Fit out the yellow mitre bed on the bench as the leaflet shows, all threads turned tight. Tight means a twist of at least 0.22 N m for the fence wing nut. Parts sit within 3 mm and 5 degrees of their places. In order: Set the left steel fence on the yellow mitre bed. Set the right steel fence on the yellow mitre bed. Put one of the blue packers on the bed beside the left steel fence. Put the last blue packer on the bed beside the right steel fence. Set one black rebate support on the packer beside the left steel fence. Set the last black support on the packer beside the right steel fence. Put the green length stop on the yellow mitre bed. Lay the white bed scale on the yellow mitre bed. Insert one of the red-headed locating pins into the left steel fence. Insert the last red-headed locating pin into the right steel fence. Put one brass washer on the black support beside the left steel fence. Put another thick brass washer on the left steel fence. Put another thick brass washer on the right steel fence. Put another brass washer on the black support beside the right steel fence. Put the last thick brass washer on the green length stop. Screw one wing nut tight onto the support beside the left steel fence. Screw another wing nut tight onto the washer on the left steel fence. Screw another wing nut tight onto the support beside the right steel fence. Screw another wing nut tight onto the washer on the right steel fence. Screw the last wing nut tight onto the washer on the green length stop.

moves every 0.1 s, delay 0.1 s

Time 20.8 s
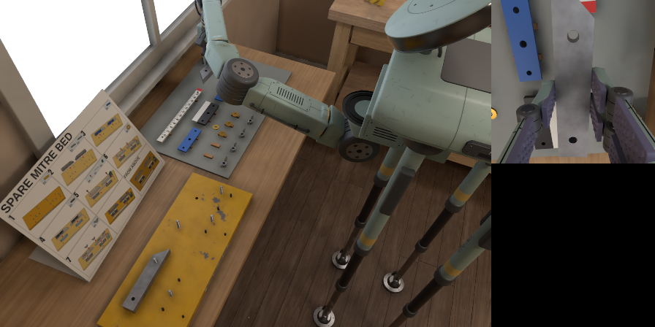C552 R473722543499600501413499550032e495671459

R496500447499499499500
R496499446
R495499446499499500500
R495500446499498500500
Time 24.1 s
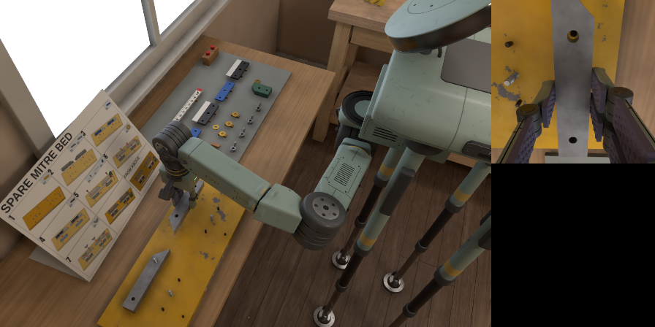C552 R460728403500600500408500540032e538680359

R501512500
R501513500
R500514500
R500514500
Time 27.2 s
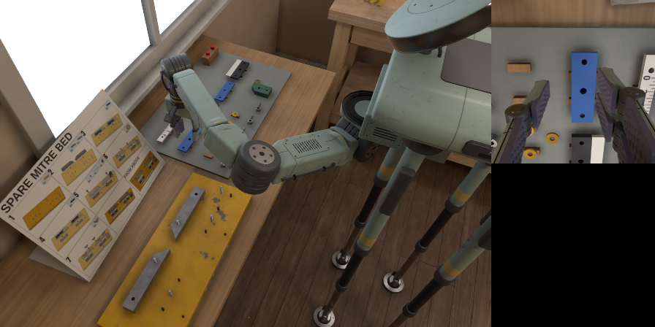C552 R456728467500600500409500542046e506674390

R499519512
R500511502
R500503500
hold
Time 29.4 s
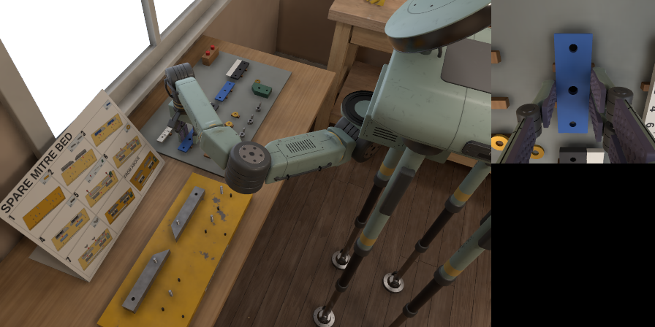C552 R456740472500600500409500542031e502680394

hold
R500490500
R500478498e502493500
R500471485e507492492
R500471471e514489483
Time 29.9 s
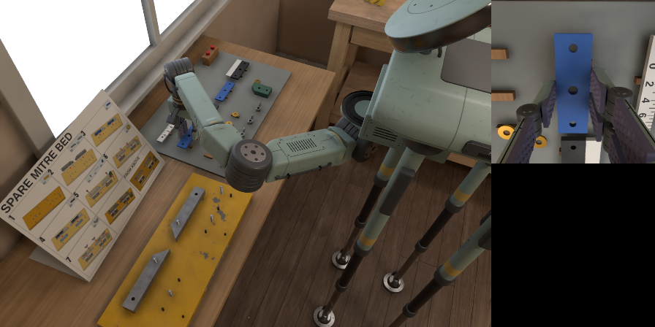C552 R456734471500600500409500542031e502678394

R500480458e520492474
R500490450e524497469
R500497447e524503469
R500499446
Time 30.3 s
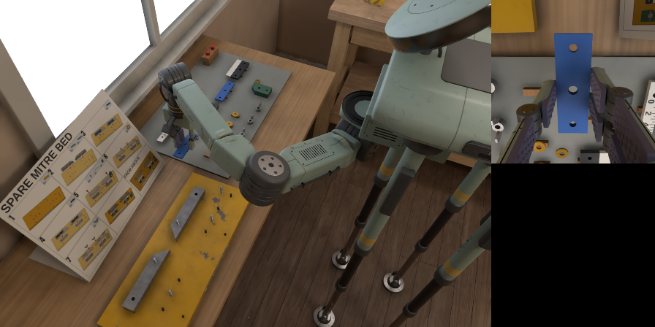C552 R456727452499600501409499542031e511675383

R500500446
R499500445499499500500
R499500445
R500500447
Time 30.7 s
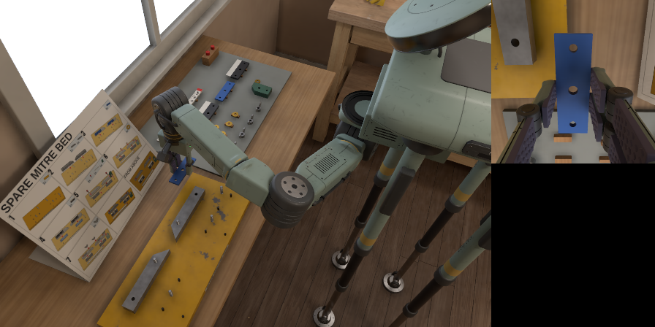C552 R456726428500600500409499542031e522677370

R500500447
R500500445
R500500446
R499500446499499500500
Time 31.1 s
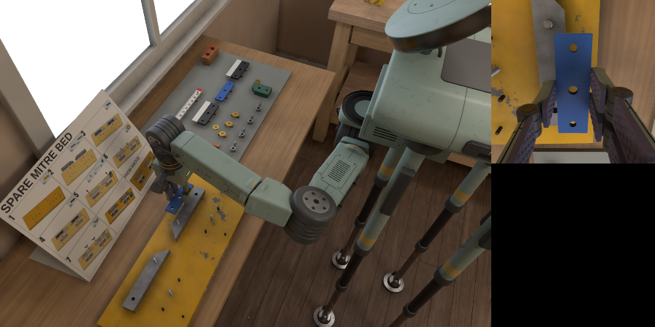C552 R456726404500600500409499542031e533678362

R499500446e514506491
R500500445
R500500447500499500500
R500500445
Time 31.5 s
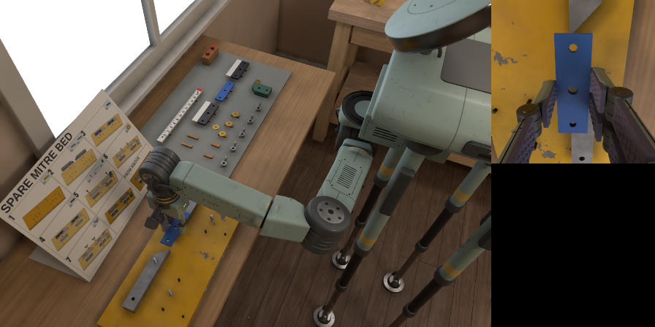C552 R455726380500600500409500541031e541681358

R500500447
R499501447
R499502449
R500504455
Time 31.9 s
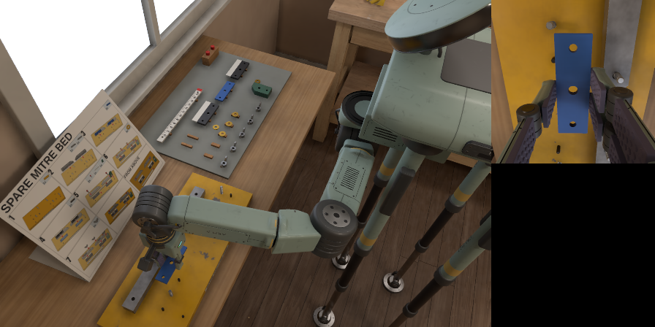C552 R455727356500600501408500540031e544682356

R500507467
R500510480
R499507492
R499502498
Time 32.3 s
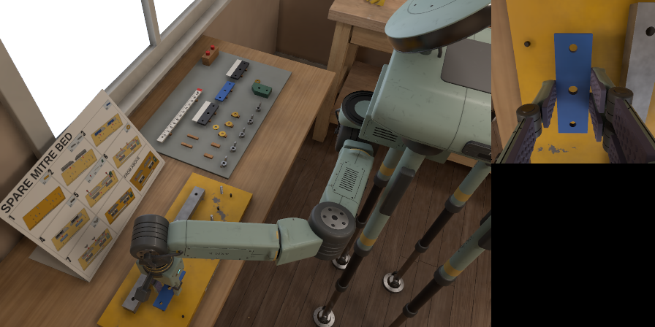C552 R455730344500600500408500540031e543684356

hold
hold
R500504501
R500508501
R500510500
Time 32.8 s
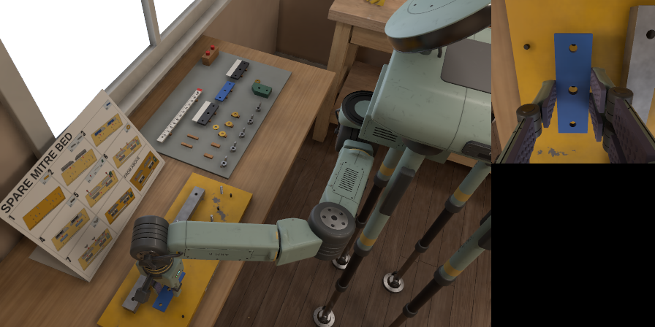C552 R455731344500600500408500540031e543684356

R500509500
R500511500
R500512500
R500513500
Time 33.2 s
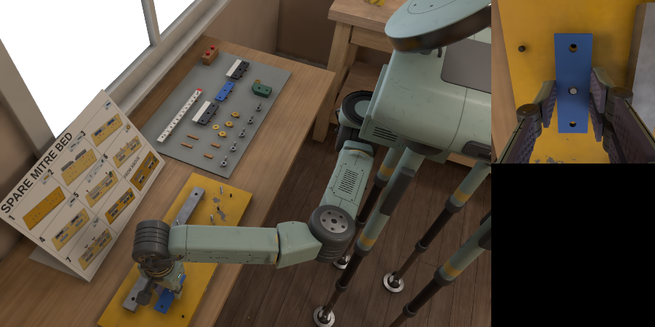C552 R455735344500600500408500540031e544686355

R500511500
R500506500
hold
hold
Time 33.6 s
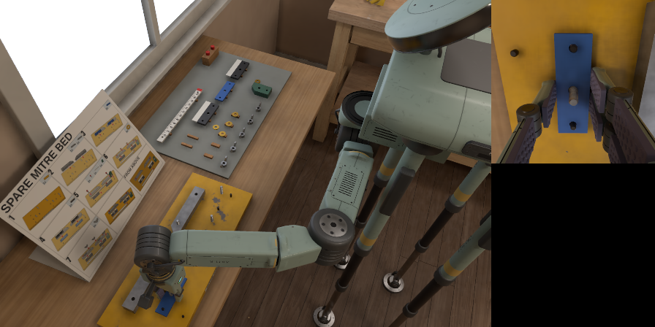C552 R455739344500600500408500540031e544688354

R500500500500500500514
hold
hold
hold
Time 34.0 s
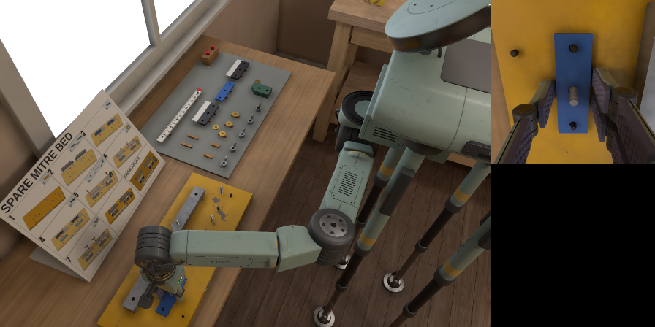C552 R455740344500600500408500540040e544689354

hold
hold
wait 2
R500489500
R500478503
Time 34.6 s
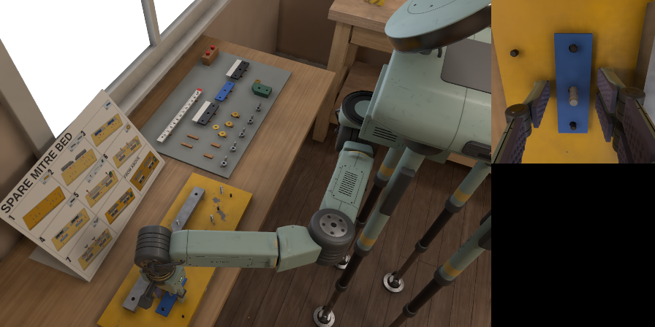C552 R455739344500600500408500540046e544689354

R503473518500503500500
R505474533500508500500
R507482545500515500500
R508493551500519499500
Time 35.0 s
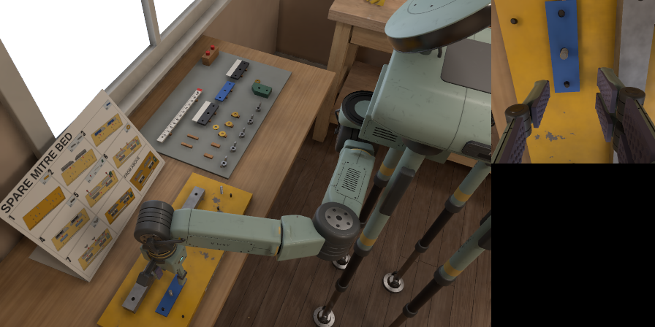C552 R456728354499600500412499548045e545683355

R508499554500522499500e500504499
R508500556501525499500e498504500
R508500556501526500500e494501502
R508500555501526500500e493499503
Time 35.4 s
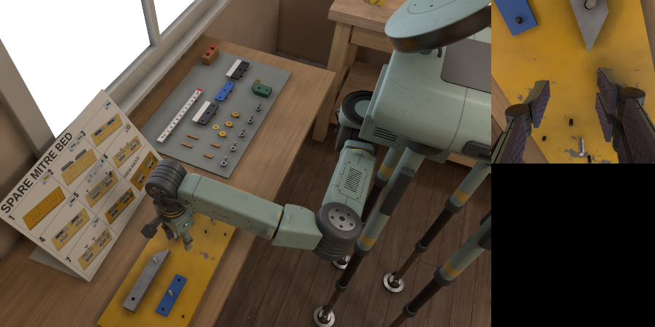C552 R460727377500600500434500575045e546683355

R508500555501528500500e491490506
R507501555501529499500e488488508
R508501555500530499500
R508501555501531500500
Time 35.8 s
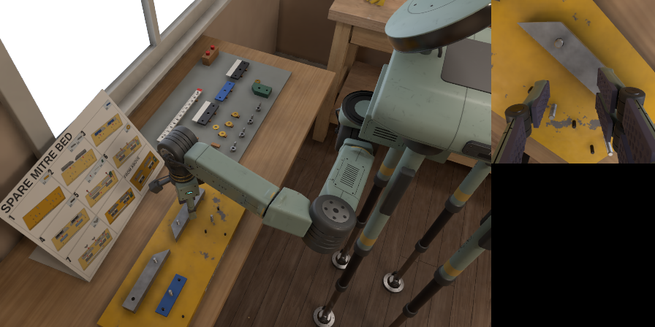C552 R464727401500600499470501596045e542679357

R508500555501531500500
R508500554501531500500
R508500554500531500500
R508500554500532500500
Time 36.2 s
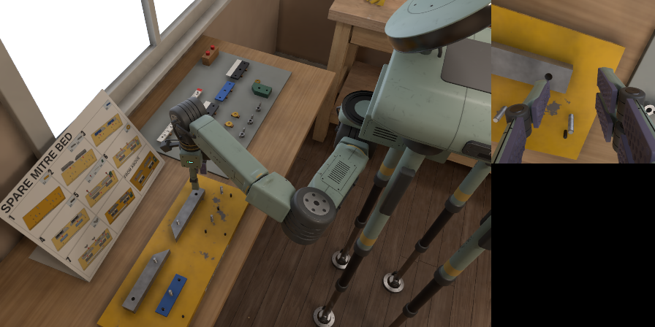C552 R467727425500600500518500598045e533679362

R508500555501532499500
R508500555501532499500
R507500553500531500500
R508500555500532500500
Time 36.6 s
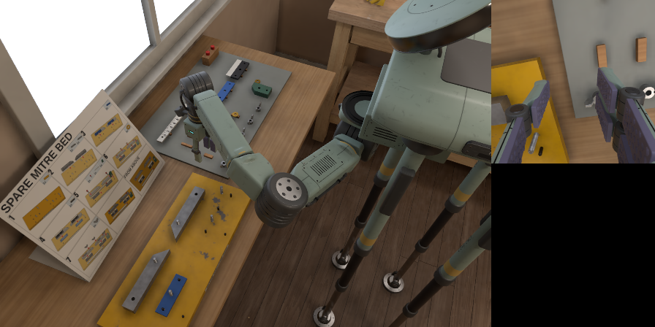C552 R471727449500600499562500578045e519680372

R508500555501531500500
R508500555501531500500
R508500554501530500500
R508500554501529500500
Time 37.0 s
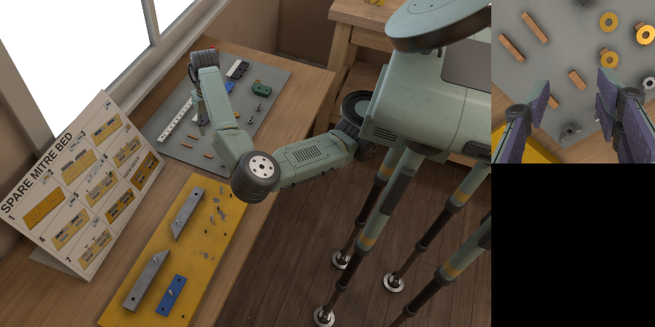C552 R475727473500600499591500541045e506680387

R508500554501528500500
R508500554500527500500e478505548
R508500555500526500500
R508501554501524501500
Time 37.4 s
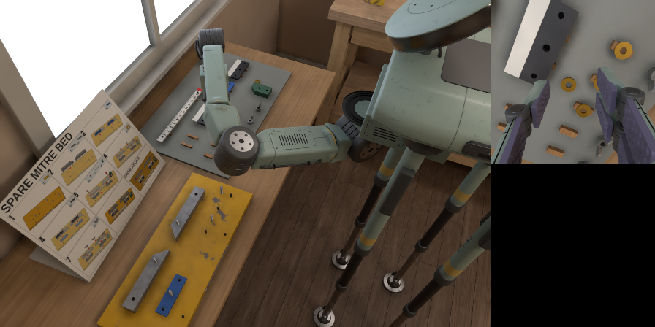C552 R478727497501600499600499500045e495681407

R508501555501523501500
R508501554501522500500
R507506548501518500500
R506512541500513500500
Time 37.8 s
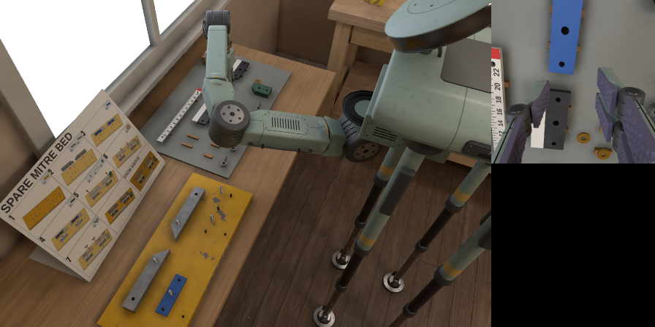C552 R482728521501600500594499466045e490682430

R503516527500507501500
R502516513
R500510504
R500503501501499500500
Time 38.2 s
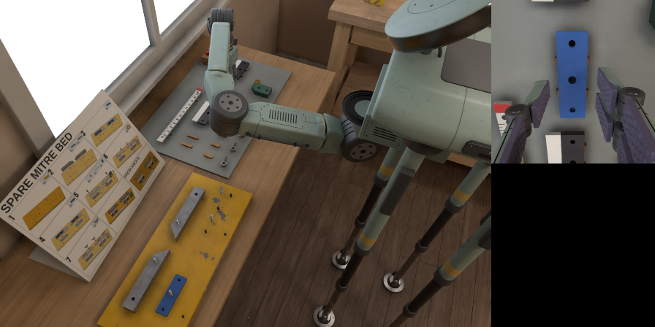C552 R484734531500600499590500457045e489684442

hold
R500500499
hold
hold
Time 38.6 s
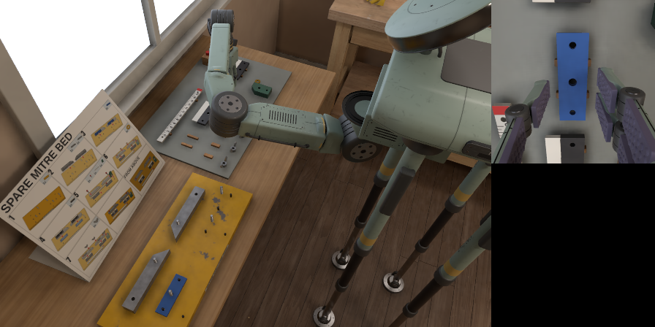C552 R484734531500600500591500458045e489685442

R499507500
R499513500
R499514500
R500511500
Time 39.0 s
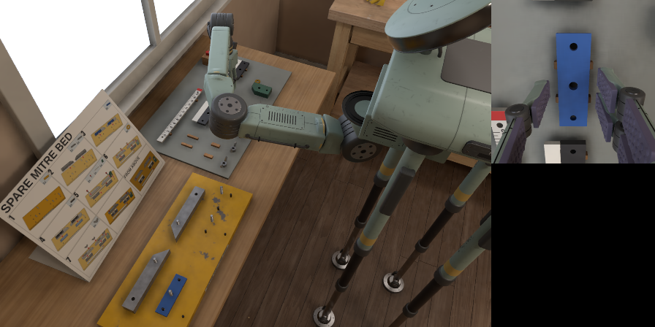C552 R483738531500600500591500458045e489686442

R500506499
hold
R500500500
hold
R500500500500500500460
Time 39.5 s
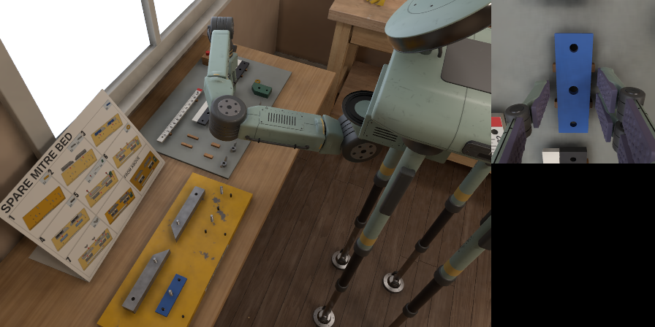C552 R483740531500600500591500458046e489688441

R500500500500500500460
R500500500500500500460
R500500500500500500462
hold
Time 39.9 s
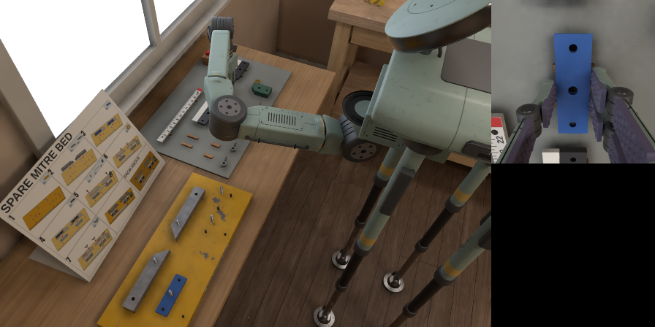C552 R483740531500600500591500458032e489688441

hold
hold
hold
R500490500
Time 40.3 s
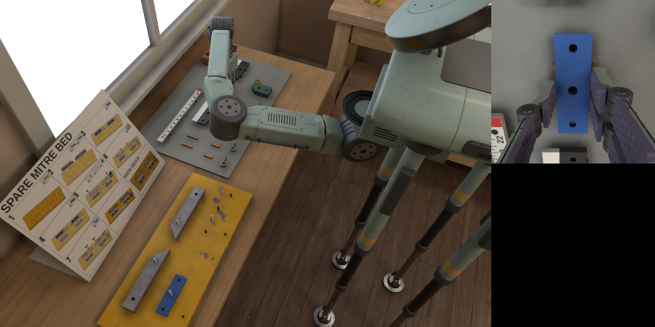C552 R483740531500600500591500458031e489688441

R500479498
R500472487
R499471474
R498479461
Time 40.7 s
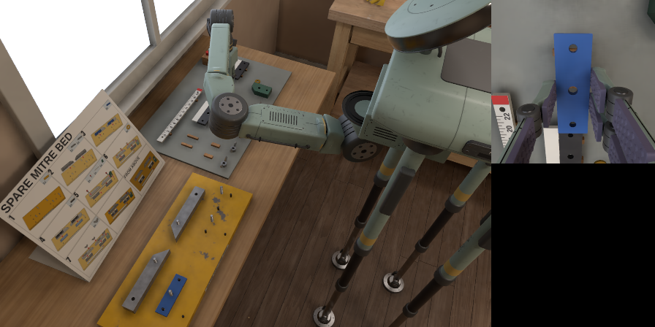C552 R483731527499600500591500458031e489684439

R498490451
R498497448e508496450
R498499447e513490450
R498500447e516492450
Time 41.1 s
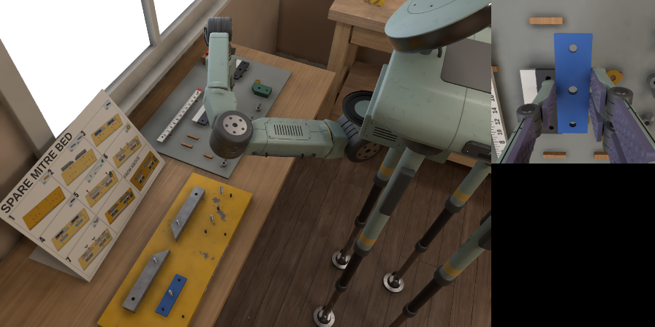C552 R482727506499600500591501458031e492681420

R498501448
R498501447499499499500
R498500447
R498500447
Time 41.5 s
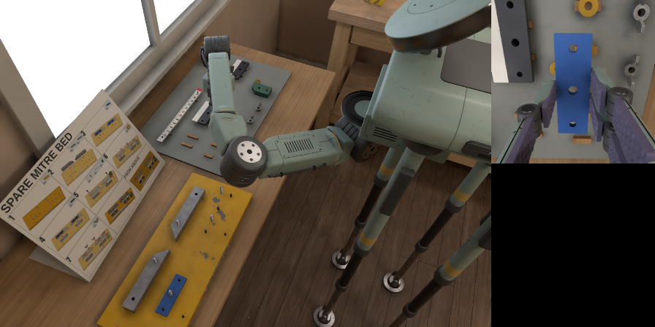C552 R481727483500600500591500458031e499680398

R498500448e530497457
R498500448e535490459
R498500447499499500500
R498500448
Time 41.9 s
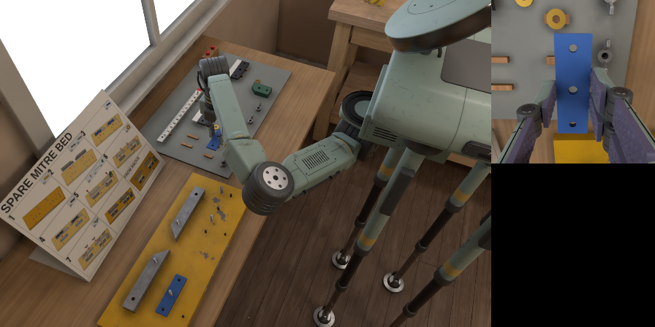C552 R480727460500600500591500459031e513679379

R498500448
R498500447e538499471
R498500447e541490475
R498500448500499500500e538496478
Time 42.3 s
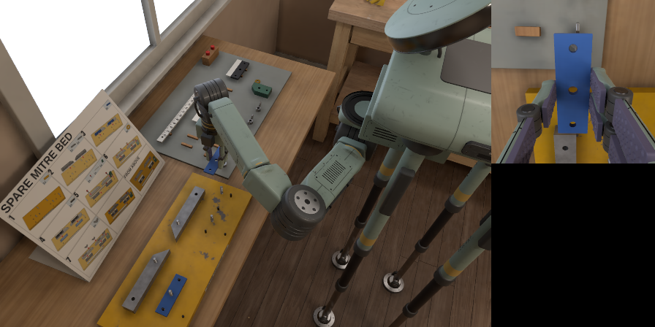C552 R480727437500600500591500459031e528681365

R498500448
R498500447
R498500449e533492489
R498502451e531488492
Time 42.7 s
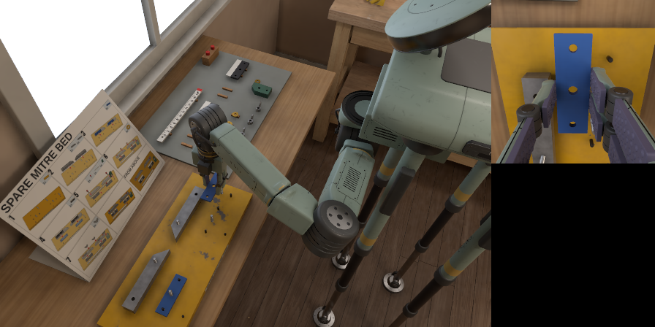C552 R479727414500600501592501460031e544682356

R499504457
R499507470
R499509482
R499506492
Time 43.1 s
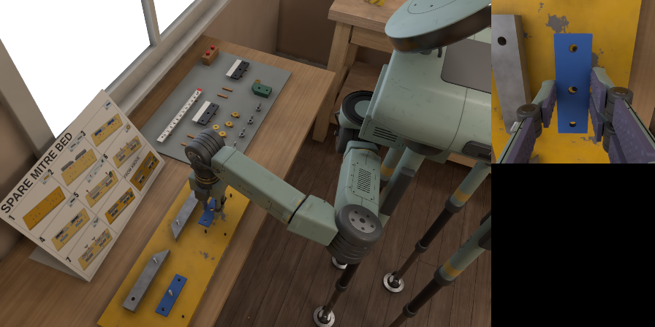C552 R478729397500600501592500460031e555681352

hold
R500500500499500500500
hold
R500501501
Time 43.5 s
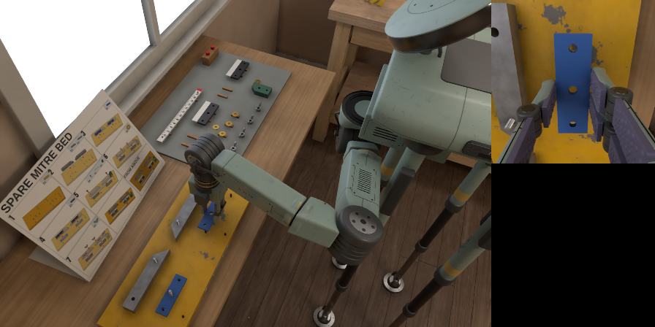C552 R478730396500600499592500460031e556681352

R500504501
R500507501
R499509501
R499510500
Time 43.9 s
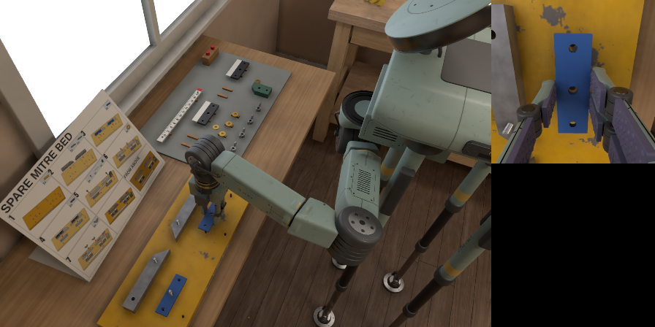C552 R478732396500600499592500460031e556682352

R500511500
R500511500
R500512500
R500511500
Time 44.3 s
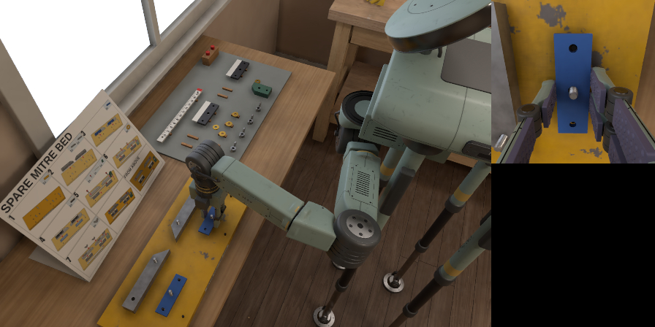C552 R478737396500600499592500460031e555684351

R500507501
hold
R500500500
hold
R500500500500500500535
hold
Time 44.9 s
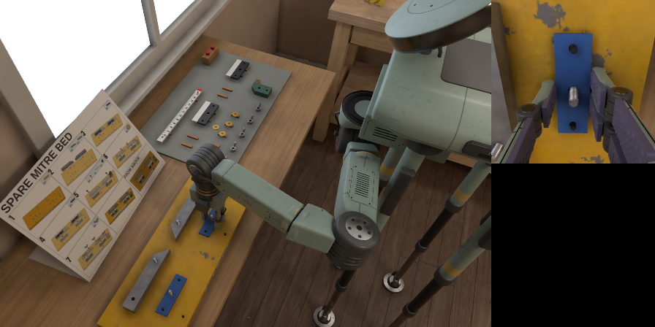C552 R478740396500600499592500460031e555686351

hold
hold
hold
hold
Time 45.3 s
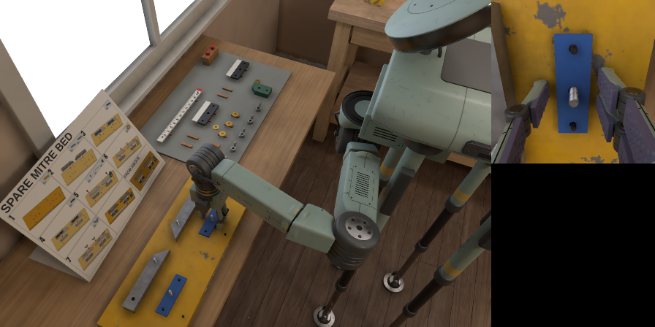C552 R478740397500600499592500460051e555686351

hold
hold
hold
hold
R500490501
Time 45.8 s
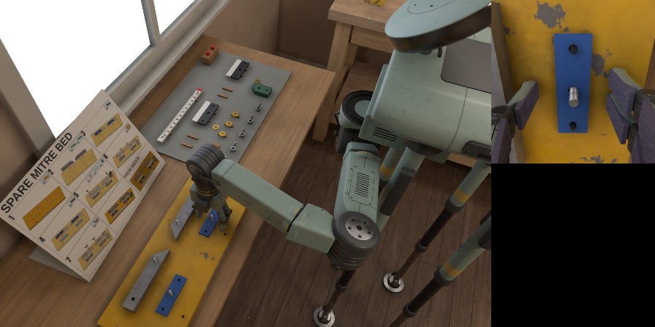C552 R478740396500600499592500460066e555686351

R500479504
R498474519
R496476536
R495485547
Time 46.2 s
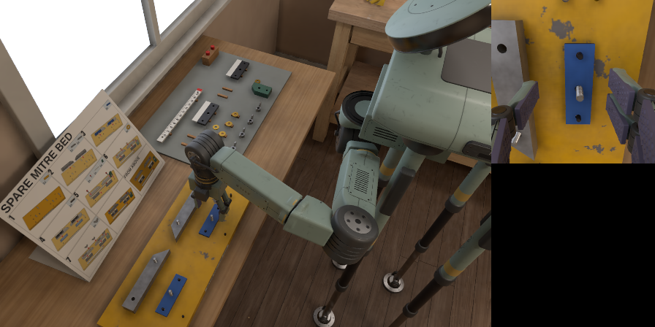C552 R477731402500600499592500460066e553682352

R495494553
R495499555
R494500554
R494500555501501500500
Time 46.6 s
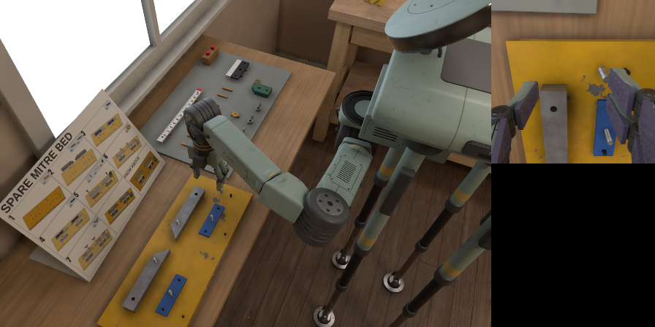C552 R475728425500600499592500460066e539676360

R494500554
R495500554
R495500555
R494500555
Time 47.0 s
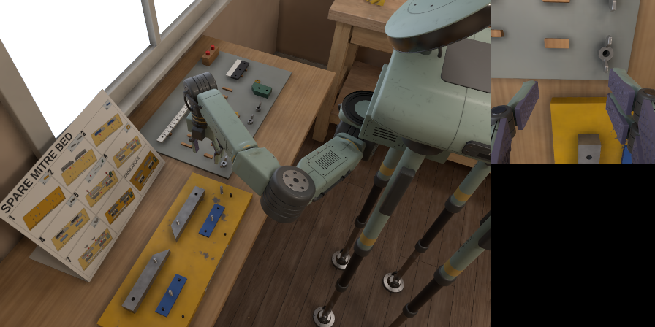C552 R473728450500600499591500459066e522673372

R494500554501501501500
R495500554
R494500555500501500500
R494500554
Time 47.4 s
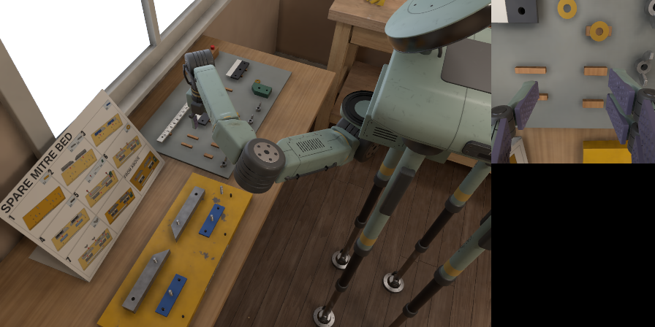C552 R470728473500600499591500458066e508671389

R494501555
R495504551
R495508544501501501500
R497513530
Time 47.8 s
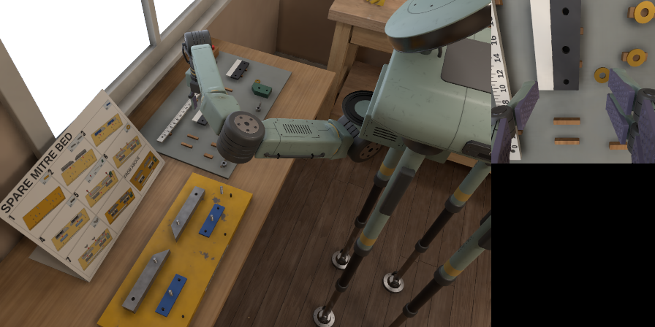C552 R468729497500600499591499458066e498671409

R498515515
R499510505
hold
hold
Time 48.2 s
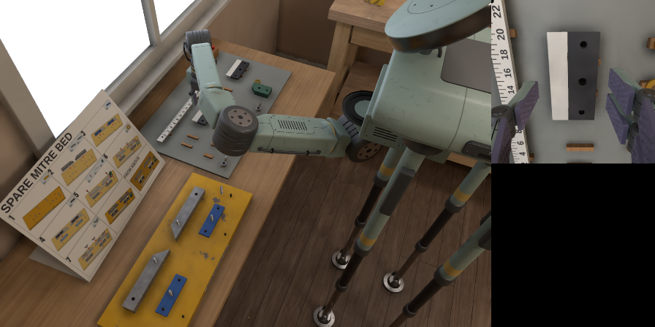C552 R467734503500600499590500457066e494673417

hold
hold
R500508500
R500514500
R499514500
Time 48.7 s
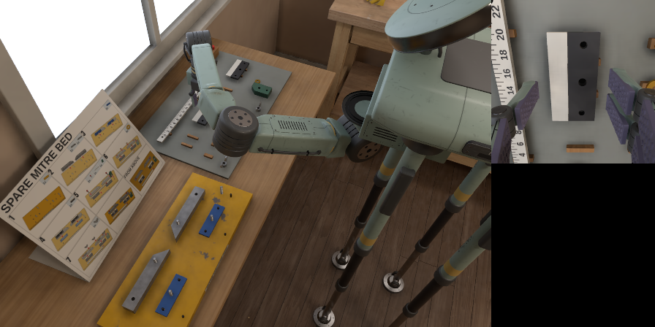C552 R467735503500600500590500457066e494674417

R499511500
R500506500
hold
R500500500
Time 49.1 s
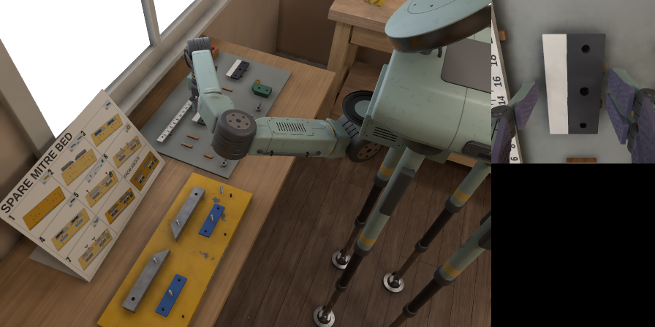C552 R467740503500600500590500457066e494676417

hold
R500500500500499500460
R500500500500499500460
R500500500500500500460
R500500500500500500460
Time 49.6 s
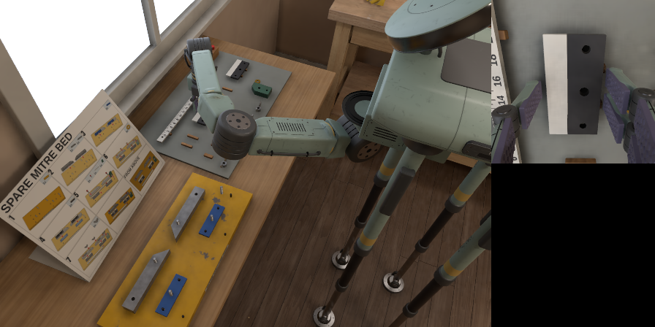C552 R467740503500600500591500458057e494676417

R500500500500500500460
R500500500500500500490
R500500500500500500490
R500500500500500500490
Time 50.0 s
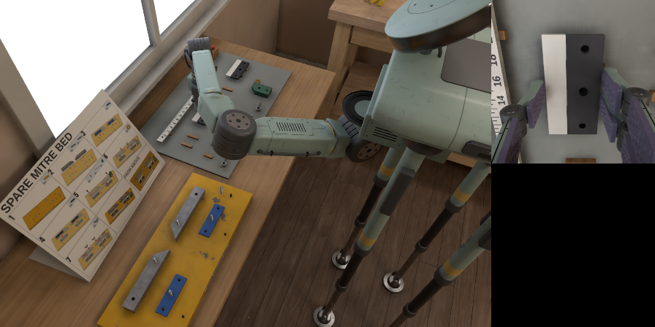C552 R467740503500600500591500458051e494676417

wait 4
R500490500
R500479498
R499471487
R498470473
